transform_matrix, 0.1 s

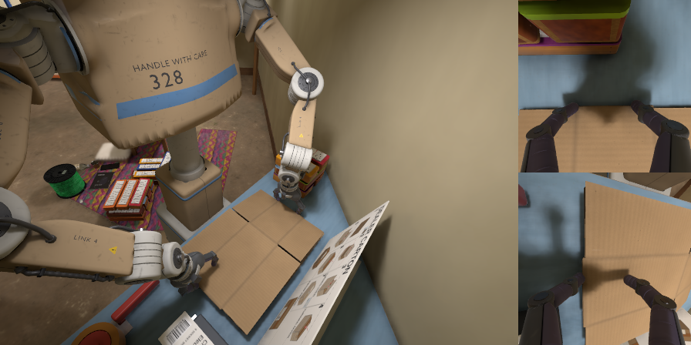R 323 -204 61, -1 35 -94, -1 94 35, 57, tips 0 -37 146, 0 36 147. L 343 195 19, 0 23 -97, 100 2 0, 78, tips 0 48 146, 0 -47 146. Base. Camera 579 -340 741, -42 58 -70, 76 64 7
right matrix: -1.000 -0.008 -0.007 0.323 -0.010 0.936 0.352 -0.204 0.004 0.352 -0.936 0.061; gripper: 0.057; thumb: 0.000 -0.037 0.146; index: 0.000 0.036 0.147
left matrix: -0.016 1.000 -0.004 0.343 0.973 0.016 0.230 0.195 0.230 0.000 -0.973 0.019; gripper: 0.078; thumb: 0.000 0.048 0.146; index: 0.000 -0.047 0.146
base: 0.000 0.000 0.000

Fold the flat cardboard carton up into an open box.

right matrix: -1.000 -0.013 -0.007 0.323 -0.015 0.908 0.418 -0.194 0.001 0.418 -0.908 0.063; gripper: 0.043; thumb: 0.000 -0.020 0.143
left matrix: -0.012 1.000 -0.004 0.342 0.978 0.012 0.210 0.186 0.210 -0.002 -0.978 0.017; gripper: 0.079; index: 0.000 -0.047 0.147
